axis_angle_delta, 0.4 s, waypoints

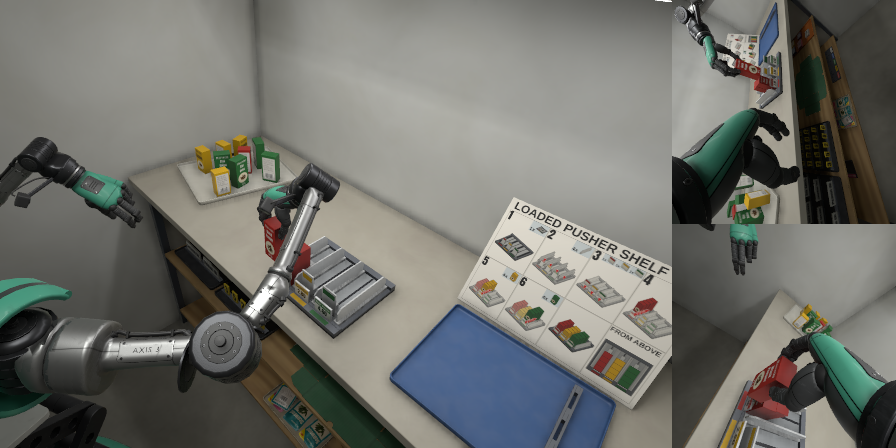R 518 -405 214, 7 13 -99, 49 86 14, 39, tips 16 19 124, 24 73 125, 8 73 125, -10 43 56, -22 41 51. L 464 -10 163, 40 0 -92, 0 100 0, 51, tips 15 -14 125, 24 -79 126, 6 -80 126, -10 -40 66, -22 -39 59. Base. Camera -131 -735 772, 77 22 -60, 31 -95 6

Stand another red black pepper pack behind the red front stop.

right position: -1.0 0.5 -5.0; rotation: 0.02 0.13 0.99 3.2; gripper: 2.4; thumb: 0.4 4.2 -1.6; index: -0.2 -2.2 -0.6; middle: -0.1 -1.9 -0.6; ring: 0.0 0.0 0.0; little: 0.1 0.0 0.1
left position: 0.0 0.0 0.0; gripper: 5.0; thumb: 0.0 0.0 0.0; index: 0.0 0.0 0.0; middle: 0.0 -0.1 0.0; ring: 0.0 0.0 -0.1; little: 0.0 0.0 0.0
base: 0.0 0.0 0.0
